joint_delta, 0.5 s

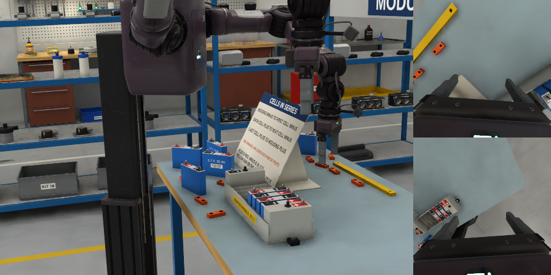R joints 151 56 -147 101 -83 29 121, 454 -381 416, 0 0 -100, 0 -100 0, 110. L joints 90 35 -116 89 -64 1 -53, 497 184 143, -1 0 -100, -30 -95 0, 110. Torso joints 922. Base. Camera 508 -1556 638, -22 95 -24, 98 22 -3

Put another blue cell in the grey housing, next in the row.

R502500500500498501499500 L513662481464509522552500 T499 B500500500
